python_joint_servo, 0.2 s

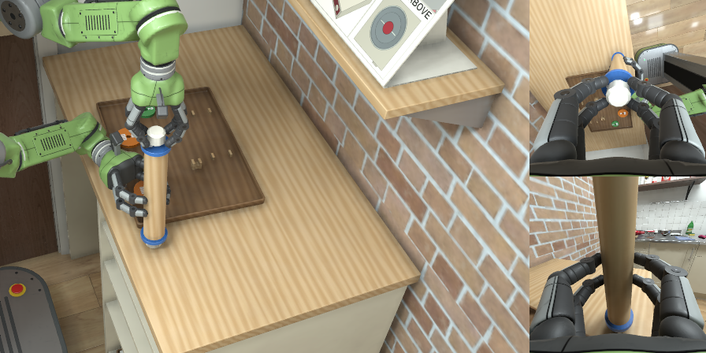R joints -29 -31 52 49 47 126 -25, 406 -299 137, 31 -95 3, -95 -31 0, 38, tips 19 -26 146, 18 27 146, -18 27 146, -18 -27 146. L joints -57 53 30 34 113 156 155, 408 -302 315, 1 0 -100, -97 25 -1, 26, tips 18 21 147, 18 -21 147, -18 -21 147, -18 21 146. Torso joints 829. Base. Camera 55 -1283 1272, 37 60 -71, 90 -41 12
right.servo_j([-0.509, -0.543, 0.911, 0.857, 0.828, 2.199, -0.432])
right.gripper.move(0.038)
right.move_thumb(0.019, -0.026, 0.146)
right.move_index(0.018, 0.027, 0.146)
right.move_middle(-0.018, 0.027, 0.146)
right.move_ring(-0.018, -0.027, 0.146)
left.servo_j([-0.993, 0.917, 0.522, 0.586, 1.967, 2.722, 2.707])
left.gripper.move(0.026)
left.move_thumb(0.018, 0.021, 0.147)
left.move_index(0.018, -0.021, 0.147)
left.move_middle(-0.018, -0.021, 0.147)
left.move_ring(-0.018, 0.021, 0.146)
torso.move(0.829)
base.move(0.000, 0.000, 0.000)

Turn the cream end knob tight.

right.servo_j([-0.505, -0.539, 0.907, 0.853, 0.837, 2.200, -0.432])
right.gripper.move(0.023)
right.move_thumb(0.018, 0.000, 0.135)
right.move_index(0.017, -0.010, 0.130)
right.move_middle(-0.019, -0.009, 0.131)
right.move_ring(-0.019, 0.009, 0.130)
left.servo_j([-0.992, 0.920, 0.515, 0.591, 1.963, 2.728, 2.730])
left.move_middle(-0.018, -0.022, 0.147)
left.move_ring(-0.018, 0.022, 0.146)
